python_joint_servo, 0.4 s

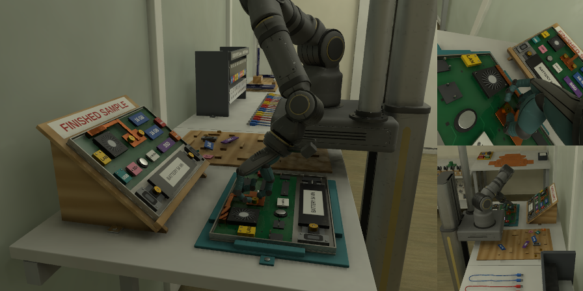R joints -44 56 45 112 79 -62 -40, 184 408 786, -4 2 -100, 97 26 -3, 6, tips 5 26 91, 24 50 91, 6 38 58. Torso joints 556. Base. Camera 91 1098 1124, 22 -93 -30, -97 -23 -1
arm.servo_j([-0.776, 0.983, 0.782, 1.956, 1.382, -1.076, -0.698])
arm.gripper.move(0.006)
arm.move_thumb(0.005, 0.026, 0.091)
arm.move_index(0.024, 0.050, 0.091)
arm.move_middle(0.006, 0.038, 0.058)
torso.move(0.556)
base.move(0.000, 0.000, 0.000)

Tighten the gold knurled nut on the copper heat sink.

arm.servo_j([-0.777, 0.984, 0.782, 1.954, 1.383, -1.076, -0.700])
arm.gripper.move(0.000)
arm.move_thumb(0.013, 0.036, 0.088)
arm.move_index(0.019, 0.040, 0.088)
